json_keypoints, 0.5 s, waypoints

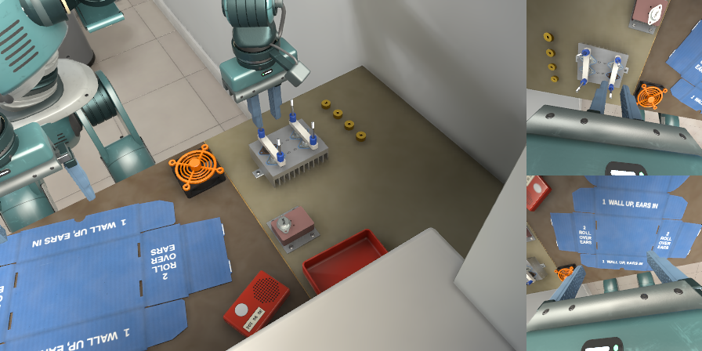R 417 13 988, 0 0 -100, 0 -100 0, 110. L 371 373 919, 1 0 -100, 0 -100 0, 24. Base. Camera 872 147 1459, -57 23 -79, 49 86 -10
{"right": {"points": [416.6, 12.9, 1108.0, 416.7, 77.9, 988.0, 416.5, -52.1, 988.0]}, "left": {"points": [370.1, 372.6, 1039.2, 370.8, 350.8, 919.1, 370.9, 394.8, 919.2]}, "base": [0.0, 0.0, 0.000]}

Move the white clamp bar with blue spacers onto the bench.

{"right": {"points": [416.6, 13.1, 1108.0, 416.7, 78.0, 987.9, 416.5, -52.0, 988.0]}, "left": {"points": [369.3, 373.6, 963.1, 370.8, 350.7, 843.3, 370.5, 394.8, 843.0]}}
